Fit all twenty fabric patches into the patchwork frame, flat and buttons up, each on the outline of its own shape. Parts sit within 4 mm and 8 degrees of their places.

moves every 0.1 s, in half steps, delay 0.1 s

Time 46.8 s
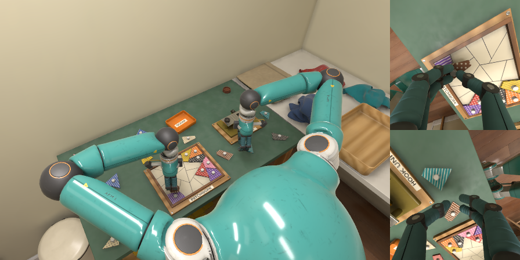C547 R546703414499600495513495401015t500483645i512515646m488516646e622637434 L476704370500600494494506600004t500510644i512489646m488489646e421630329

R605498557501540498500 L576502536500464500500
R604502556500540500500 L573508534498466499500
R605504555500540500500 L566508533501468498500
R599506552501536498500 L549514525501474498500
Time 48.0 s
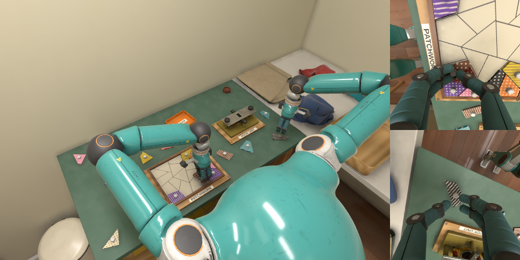C547 R594706441496600496450494413015t500483645i512515646m488516646e652620402 L503711383503600495451506587004t500510644i512489646m488489646e438635353

R500522500500498500500 L500502500
R500540500500496500500 L500506500500498500500
R500544500500496500500 L500508500
R500536500t500503500i500496500m500496500 L500508500
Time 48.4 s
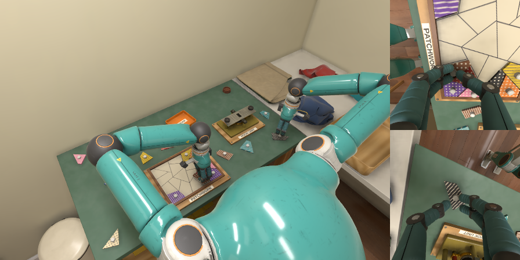C547 R594711441496600496451494413015t500483645i512515646m488516646e651621404 L503712383503600495450506586004t500510644i512489646m488489646e438635353

R500522500t500504500m500495500 L500508500
R500512500t500504500i500496500 L500508500
R500506500t500502500i500499500m500499500 L503506500
Rt500503499i500498499m500498499 L506504499
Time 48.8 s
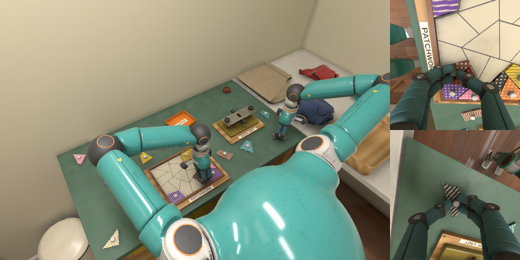C547 R594716441496600496452494412009t500486645i512512646m488512646e651622406 L503713383503600495450506586004t500510644i512489646m488489646e438636353

Rt500506497i500496498m500496498
R502498501 L502500501t500497499i500503499m500502499
R500468500t500505498i500497499m500496499 L502498501t500499500i500501500m500501500
R498438499t500503499i500498500m500497500e515494476 Lt500501500i500499500m500499500
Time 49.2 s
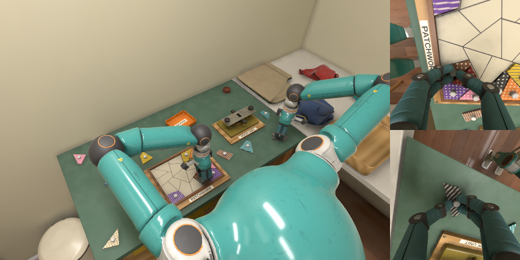C547 R594716441496600496452494412006t500488644i512510645m488511646e651622406 L504714383503600495450506586004t500510644i512489646m488489646e438636354

R498452499t500501500i500499500m500498500e511496483 Lt500502500i500498500m500498500
R500482500 Lt500503500i500497500m500496500
L500500500t500503500i500497500
Rt500502499 Li500497500
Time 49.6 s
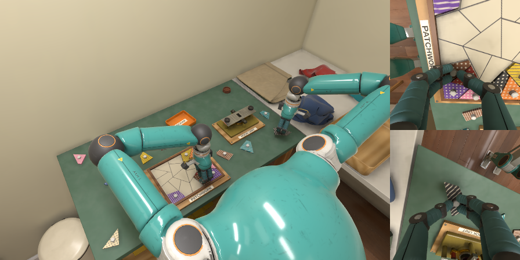C547 R594707441496600496452494412005t500488644i512510646m488510646e652621403 L504713383503600495450506586008t500512645i512487647m488487646e438636354

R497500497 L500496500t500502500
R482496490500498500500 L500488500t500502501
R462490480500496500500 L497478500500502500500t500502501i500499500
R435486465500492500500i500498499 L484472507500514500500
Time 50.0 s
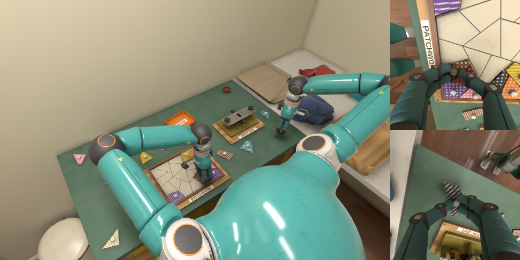C547 R592707440496600496453494412005t500488644i512510646m488510646e652621403 L504712383503600495450506586013t500515645i512485647m488485646e438635354

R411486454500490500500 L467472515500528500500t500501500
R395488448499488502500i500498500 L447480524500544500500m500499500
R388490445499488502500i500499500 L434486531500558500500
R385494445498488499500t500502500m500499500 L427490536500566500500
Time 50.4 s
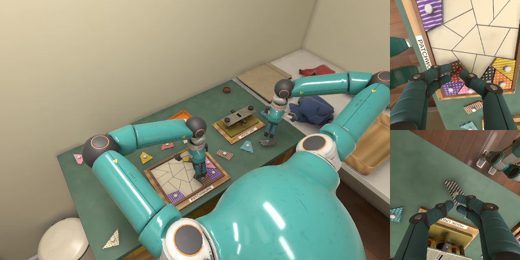C547 R575704431496600495459494409003t500489644i512509645m488509646e647625413 L497707386502600495468506595015t500516645i512484647m488485646e435633350

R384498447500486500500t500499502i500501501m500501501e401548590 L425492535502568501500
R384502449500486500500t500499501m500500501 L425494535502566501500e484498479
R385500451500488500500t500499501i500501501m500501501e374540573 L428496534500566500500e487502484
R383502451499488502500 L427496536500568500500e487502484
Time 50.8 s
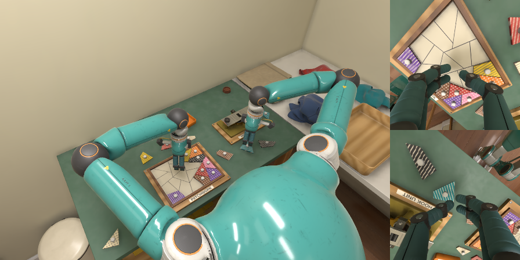C547 R551703419498600495469495405003t500489645i512509646m488510646e625635432 L481705394499600494517506598016t500517645i512484647m488484646e430634345

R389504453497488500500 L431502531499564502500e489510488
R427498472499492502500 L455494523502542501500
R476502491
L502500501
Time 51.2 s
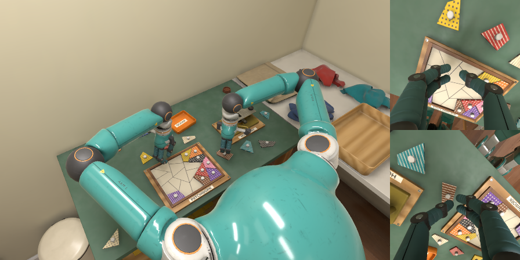C547 R529703410499600494477494403004t500489645i512510646m488510647e600642441 L467704400498600495556506582016t500517645i512484647m488484646e428635342

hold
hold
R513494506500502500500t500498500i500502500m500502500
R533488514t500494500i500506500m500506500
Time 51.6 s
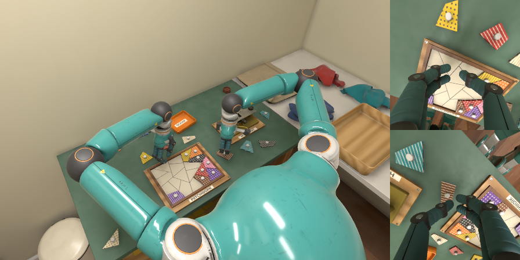C547 R529703410498600494477494403004t500489645i512510646m488510647e600642441 L467704400497600495557506582016t500517645i512484647m488484646e428635342

R559488525500506500500
R582492533500508500500
R597496540500508500500
R604500543500508500500
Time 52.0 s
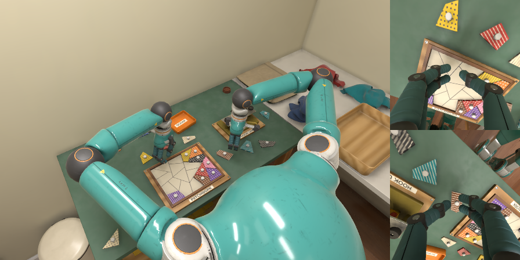C547 R541701415497600494473494404014t500484645i512515646m488515647e614639437 L467704400497600495557506582016t500517645i512484647m488484646e428635342

R607506543500510500500
R607508543501510498500
R601510541501508498500
R589512536500508500500
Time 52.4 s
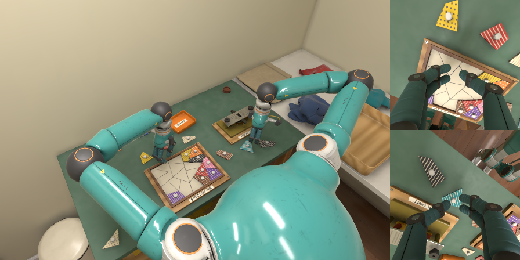C547 R563702424497600495466494406015t500483645i512516646m488516647e639630422 L467704400497600495557506582016t500517645i512484647m488484646e428635342

R563516528500506500500
R536518516500504497500
R515512507
R504504501
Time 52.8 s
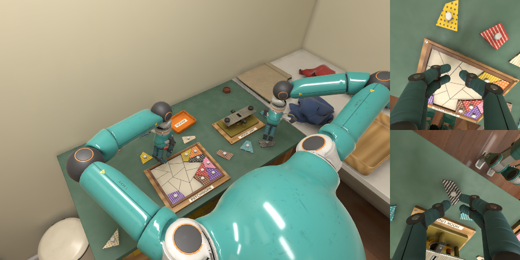C547 R577706430497600495462494408015t500483645i512516646m488516647e647625412 L467704400497600495557506582016t500517645i512484647m488484646e428635342

hold
R500500500
R499504502
R499522502500496500500
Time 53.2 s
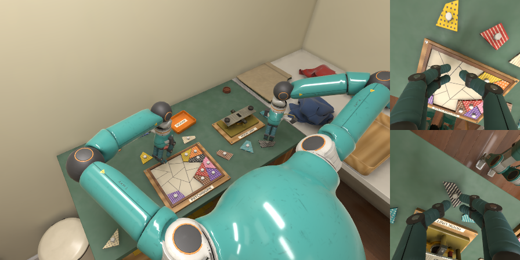C547 R578706431497600495461494408015t500483645i512516646m488516647e647625412 L467704400497600495557506582016t500517645i512484647m488484646e428635342

R500542500500494500500
R500544500500494500500
R500534500t500503500i500496500m500495500
R500522500t500504500
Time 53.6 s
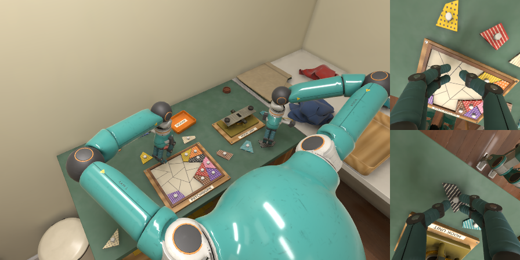C547 R578713431497600495464494407015t500483645i512516646m488516647e646627414 L467704400497600495557506582016t500517645i512484647m488484646e428635342

R500514500i500496500m500495500
Ri500499500m500499499
Rt500502499i500498499m500497499
Rt500506497i500496498m500495498
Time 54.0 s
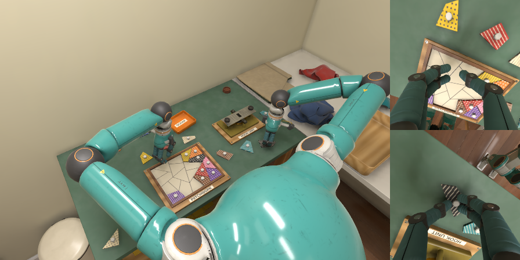C547 R578716431497600495465494407009t500486645i512512646m488512646e645628415 L467704400497600495557506582016t500517645i512484647m488484646e428635342

R500498500
R500468500t500505498i500497499
R500438500t500503499i500498500m500497500
R501452498
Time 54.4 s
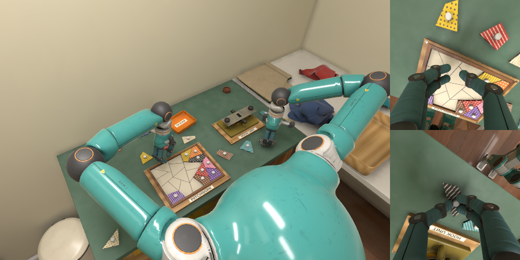C547 R578711431497600495465494407005t500488644i512510645m488510645e646627414 L467705400497600495557506582016t500517645i512484647m488484646e428635342

R498482499
Rt500503499i500498499m500497499
Ri500497499
R498498499i500498499m500498499 L497498500500502500500
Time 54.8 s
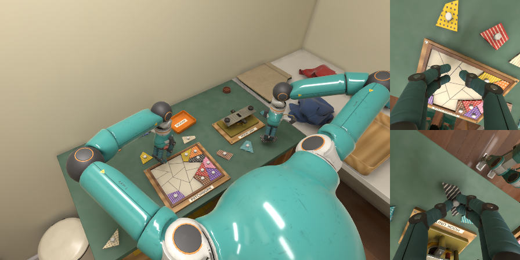C547 R578707431497600495465494407005t500488644i512510646m488509646e647625412 L467704400497600495557506582016t500517645i512484647m488484646e428635342

R491488495 L493496502500506500500
R476476491 L487494507500512500500
R444472480500496500500 L476494511500522500500
R414474469499494502500 L465494515500530500500
